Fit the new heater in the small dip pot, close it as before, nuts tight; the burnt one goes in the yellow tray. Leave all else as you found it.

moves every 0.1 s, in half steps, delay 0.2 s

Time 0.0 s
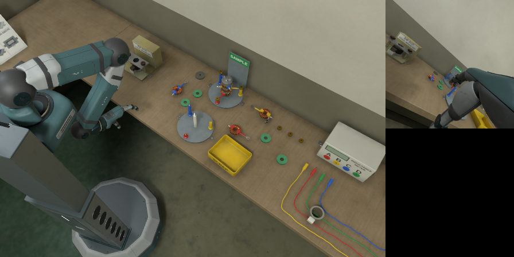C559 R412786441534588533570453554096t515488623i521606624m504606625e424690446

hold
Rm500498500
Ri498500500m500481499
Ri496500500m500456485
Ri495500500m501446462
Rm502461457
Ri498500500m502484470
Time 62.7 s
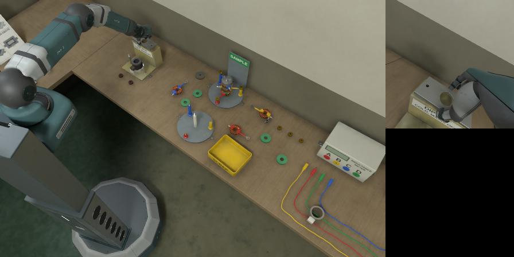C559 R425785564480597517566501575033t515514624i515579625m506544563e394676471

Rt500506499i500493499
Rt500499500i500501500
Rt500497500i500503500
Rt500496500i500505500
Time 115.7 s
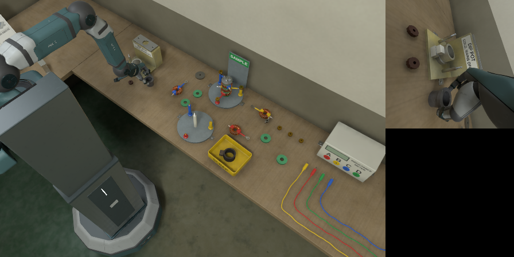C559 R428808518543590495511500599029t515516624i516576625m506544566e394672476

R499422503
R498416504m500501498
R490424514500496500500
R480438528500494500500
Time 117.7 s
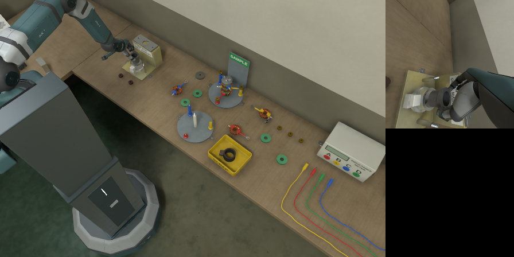C559 R409793547543590504490501600029t515517624i516576625m506545562e379662485

hold
R499502498
R499502498
R499506498
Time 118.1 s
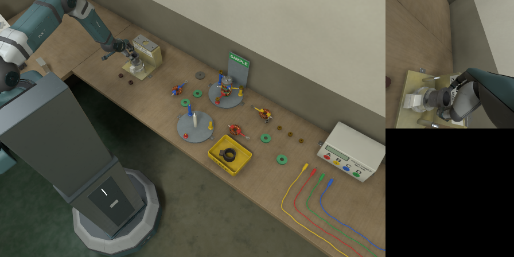C559 R409793546543590504490500600029t515517624i516576625m506545562e379663485

R500510500
R500514500
R500512500
hold
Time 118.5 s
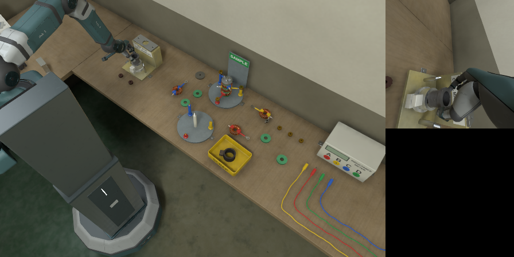C559 R409795546543590504490501600029t515517624i516576625m506545562e379665485

hold
hold
R500506500
R500514500
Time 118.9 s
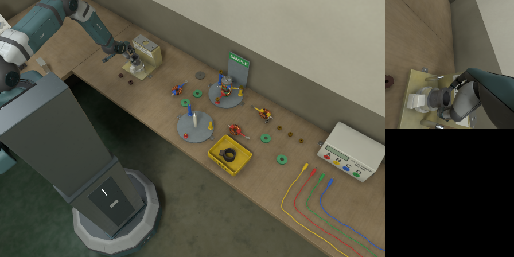C559 R409796546543590504490500600029t515517624i516576625m506545562e379666485

R499522498
R498524501
R499524498
R500516500
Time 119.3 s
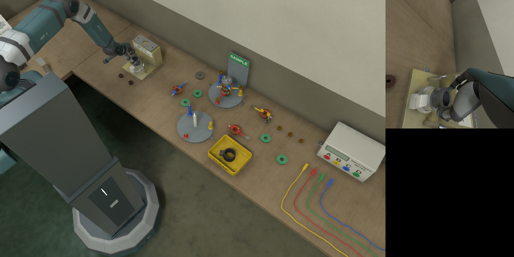C559 R409800546543590504490501600029t515517624i516576625m506545562e379670485

R500508500
hold
hold
hold
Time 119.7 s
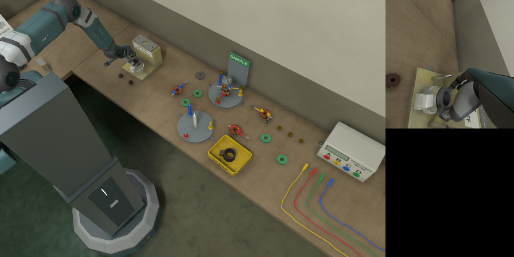C559 R409803546543590504490501600029t515517624i516576625m506545562e379673485

R500500500t500510499i500490499
Rt499500500i500499500
Rt500498500i500502500
Rt500496500i501504500
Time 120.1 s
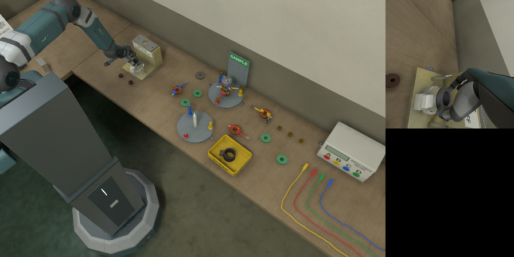C559 R409803547543590504490500600030t515516624i515577626m506545562e379673485

Rt500491500i500510500m500499503
Rt500490500i500510500m500499506
R499500498t500494500i499506500m500500507
Rm500500506
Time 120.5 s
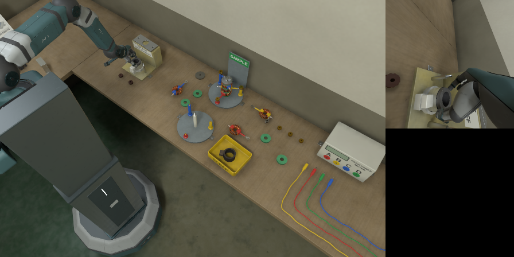C559 R409803547543590504490500600040t515509624i516584626m506544564e379673485

Rm500500505
Rt500501500m500499504
hold
hold
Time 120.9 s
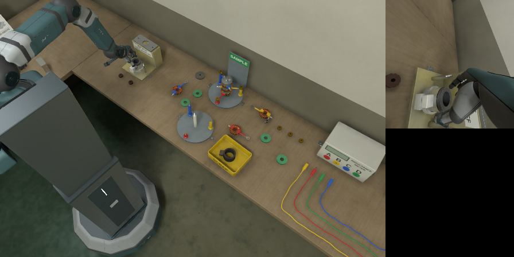C559 R409803546543590504490500600046t515505624i515588626m506544572e379673485

R500486500m500500501
R500468500t500499500
R500442500
R500422500
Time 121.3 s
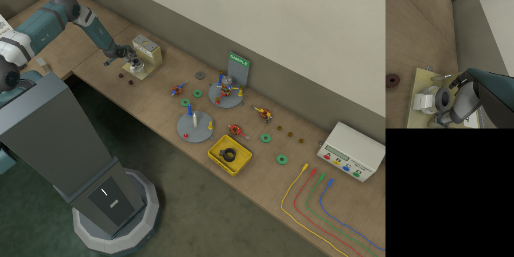C559 R409800546543590504490500600045t515506624i515588626m506543574e379670485

R502416503501504502500
R506424506502508506500
R513446508502514511500
R521470513504520517500
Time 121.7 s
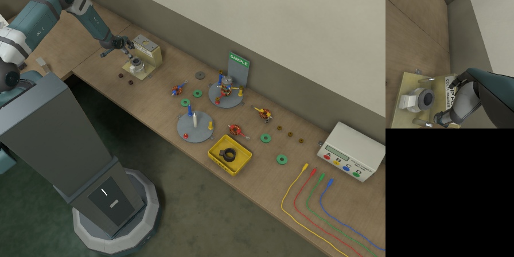C559 R409784547542591504493499600046t515505624i515588626m506543574e378655484

R526488517506526520500
R527496518506528523500
R525498519506528523500
R524498518507530522500
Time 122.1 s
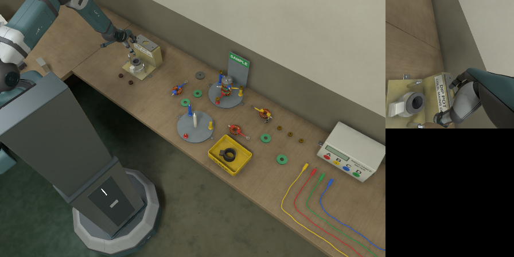C559 R413780550529596501510496599046t515505624i515588626m506543574e380653482

R526498517507530522500
R528500517507530522500
R527500518507530522500
R526500517509528520500
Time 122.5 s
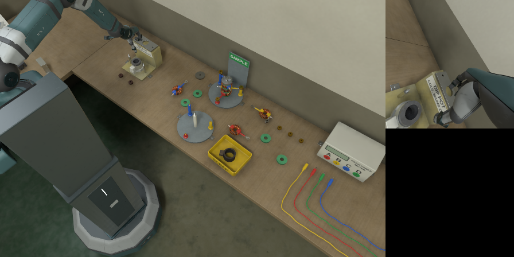C559 R418780554514599501532495595046t515505624i515588626m506543574e383656482

R526498517508528519500
R526500517508530519500
R526500517507530522500
R526500517508528519500
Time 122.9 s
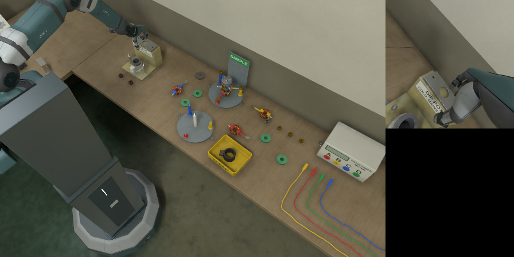C559 R423780558500600505552496585046t515505624i515588626m506543574e385659481

R522500514507524517500
R517500510506520513500
hold
R503500501501504502500
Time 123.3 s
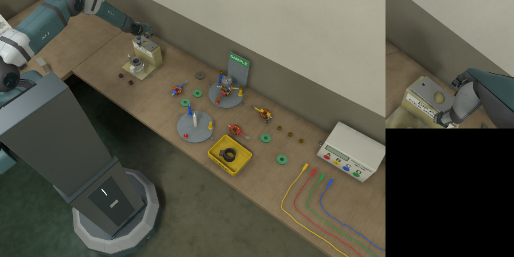C559 R427780561488599511568500573046t515505624i515588626m506543574e387663481

hold
hold
hold
R494506506500498500500
R486512512
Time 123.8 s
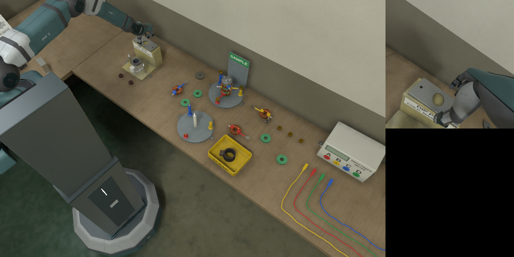C559 R427780561488599512568500573046t515505624i515588626m506543574e387664481

R485520510
R490524507
R495524503500500500500
R498518501
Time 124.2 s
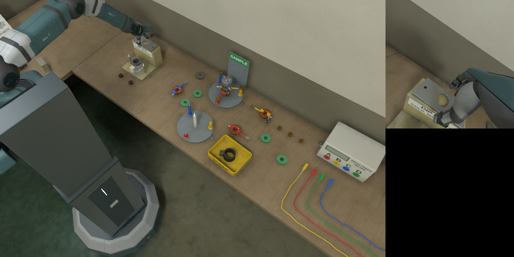C559 R425785563487598511567500574046t515505624i515588626m506543574e386668482

R498512501
hold
R500500500
Rt500505500i500497500
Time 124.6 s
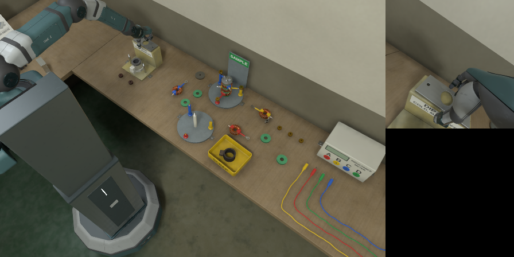C559 R425787563487598512567500574046t515505624i515588626m506543574e385670482

hold
Ri500497500
Rt500504500i500497500
Rt500504500i500497500
Rt500504500i500496500
Rt500503500
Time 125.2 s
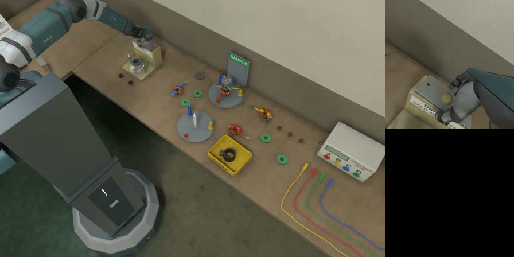C559 R425787563487598512567500574037t515512624i515583626m506543574e386670482

Rt500499500i500500499
Rt501505500i501494500m500500499
Ri501494500m500500497
Rt500507500i500493500
Rt500508499i500492499m500500497
Rt500509499i500491499
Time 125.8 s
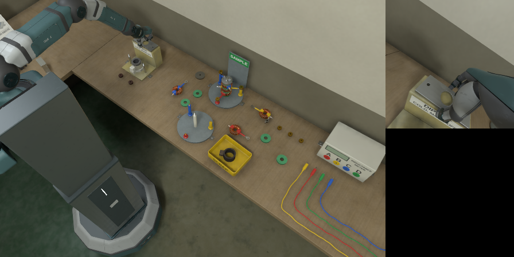C559 R425787563487598512567500574034t515513625i515581626m506543572e386670482

Rt500510499i501490499m500500498
Rt500511499i501489499
R500498500t500512499i501488499m500501498
R500490500t500513498i501487498
R498482497t501514498i502486498m500500498
R488476486500498500500t501516498i501484498
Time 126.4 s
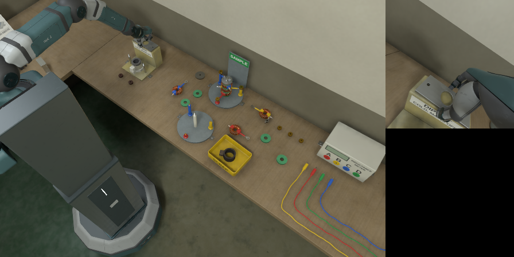C559 R425786563487598511567500574033t515515624i515580625m506544568e386670482

R474478472t501517498i501483498m500500498
R459486453499496498500t501518497i501482497
R448494441499494498500
R447502439499494498500t502520496i503480497m500500499
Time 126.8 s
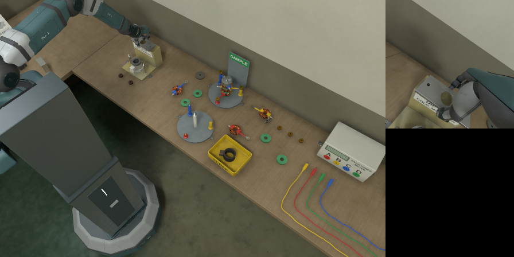C559 R418782556488599511566500575032t515515624i514580625m506544566e385660482

R452510446499494498500
R469534465t502522496i502478496m500500499
R486554486
R496558498498500501500t502524495i502476495m500501498
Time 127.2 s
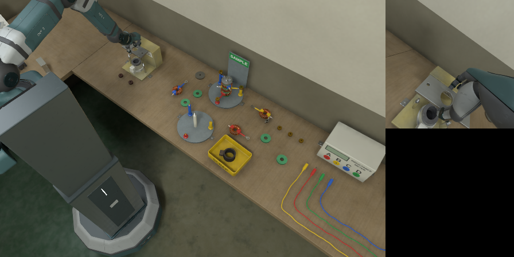C559 R410787546488599510563499577032t515515624i515580625m507544565e383655482

R498548501
R500528500
hold
hold
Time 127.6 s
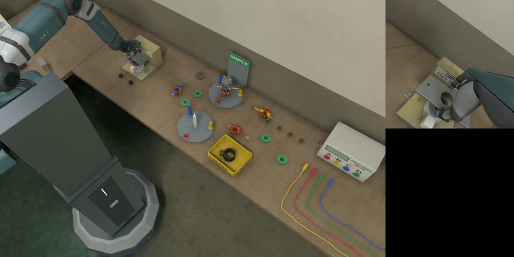C559 R410795547488599509563500577033t515515624i515580625m507545563e383664483

hold
hold
hold
R499498498
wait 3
R500500500
R500502500499502503500
R499502498
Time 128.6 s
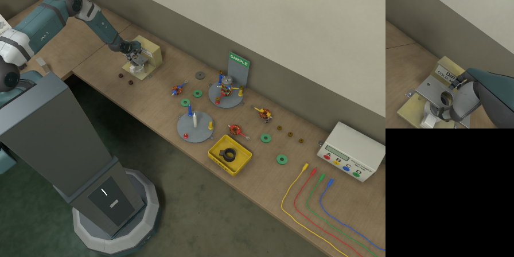C559 R410795546488599510563500577032t515515624i515580625m507545563e383664483

R499504498
R500510500
R500514500
R500512500
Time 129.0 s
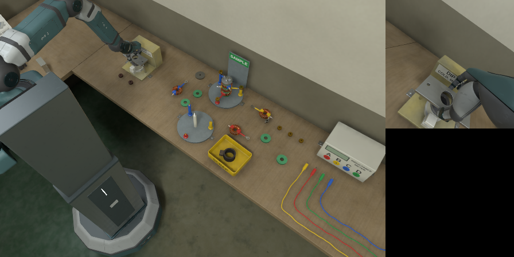C559 R410797546487599509564501577032t515515624i515580625m507545563e383666483

hold
hold
hold
R500506500
R500512500
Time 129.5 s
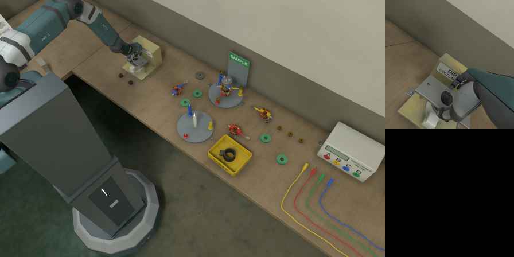C559 R410798546487599509564501577032t515515624i515580625m507545563e383667483

R500516500
R499514498
R499508498
R500502500
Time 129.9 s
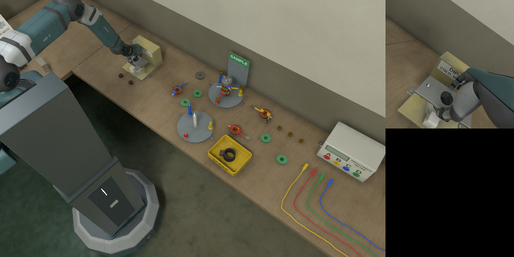C559 R410801546487599509564501577032t515515624i515580625m507545563e383670483

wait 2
R500500500t502519497i501481497
Rt500506500i500494500
Rt500499500i500501500
Rt500497500i501503500
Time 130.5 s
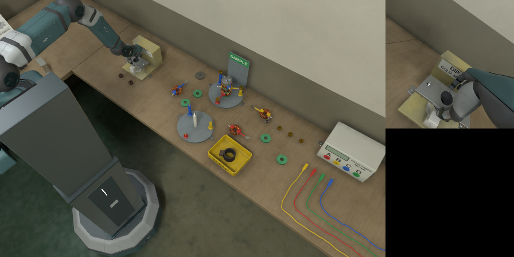C559 R410802546487599510564501577033t515515624i515580625m507545563e383671483

Rt500496500i501505500
Rt500491500i500508500m500499505
Rt500493500i500505500m500498507
Rt500496500i500501500m500499507
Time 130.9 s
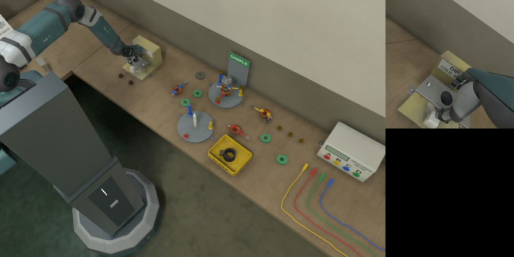C559 R410802546487599510564501577039t515511625i516585625m507545563e383671483

Ri500499500m500500506
hold
Rt500501500
Rm500500501
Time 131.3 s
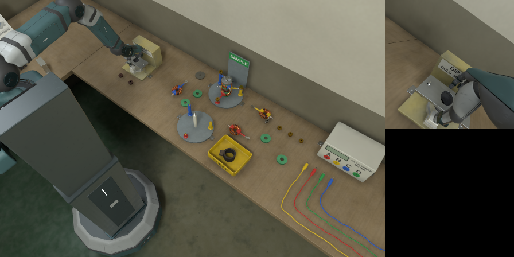C559 R410802546487599509564501577046t515505625i515588625m507543572e383671483

hold
R500498500t500504500i500494500
R500484500t500511500i500488500
R499468498
R488452493499496498500t500498500i500499500
R476448485497490495500t500504499i500494499m500500499
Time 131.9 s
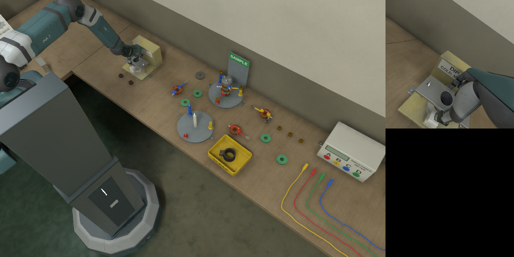C559 R410800546487599510564501577034t515512625i515580625m507543574e383667483

R453464474494480492500t501513498i501485498m500500497
R437488463492474488500t500504500i500498500m500500501
R433510461492472488500t500503500i500499500m500500501
R435526464495474489500t499497501i499507501m500500502
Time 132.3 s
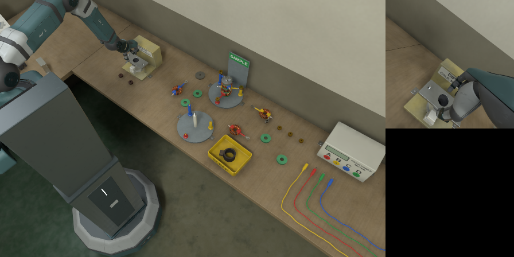C559 R403791542491599506556500583020t516521624i516568624m507544572e380657483

R447548471496478491500t500498500
R458568477496482493500
R473570485497488495500
R482560491498492497500
